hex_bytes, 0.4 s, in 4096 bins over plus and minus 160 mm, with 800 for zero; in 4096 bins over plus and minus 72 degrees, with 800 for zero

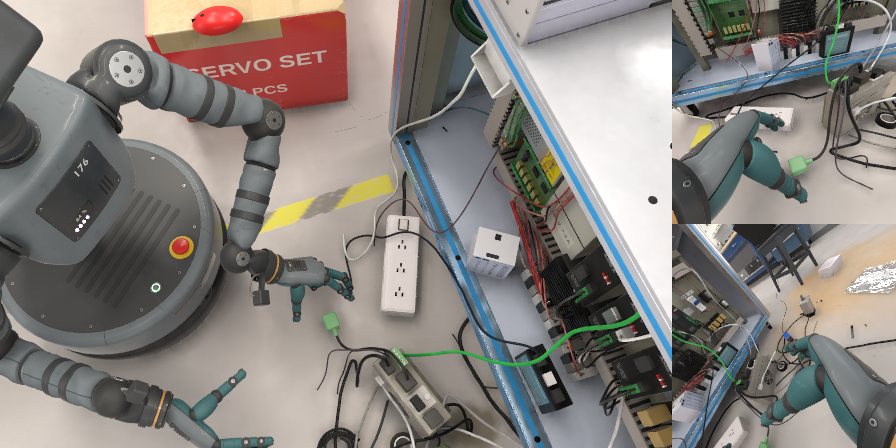R -176 995 79, 83 37 42, 41 12 -91, 96, tips 15 -12 123, 21 106 124, 4 106 125, -13 107 122, -28 104 102. L -69 1142 292, 26 87 -42, -92 9 -38, 96, tips 15 12 123, 23 -106 124, 6 -106 125, -10 -40 67, -21 -39 60. Camera 1253, -3 92 38, 100 4 0

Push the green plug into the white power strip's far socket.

8008008008008008000008008008008008008008008008008008008008008008007D48058908008008000E18017A480B80888E80D806867800800800800800800800
